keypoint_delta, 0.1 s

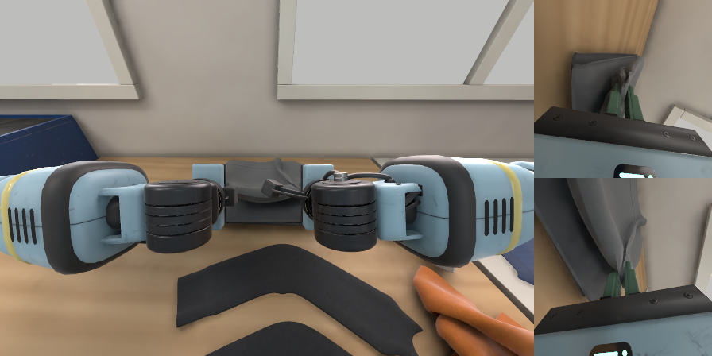R 88 258 331, -1 51 86, -1 -86 51, 7. L -100 254 327, 0 50 86, 1 -86 50, 8. Base. Head 0 34. Camera 1145, 0 57 82, 100 0 0

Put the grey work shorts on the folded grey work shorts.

R500516490499494503499502499 L500516491500503498500496503 B500500500
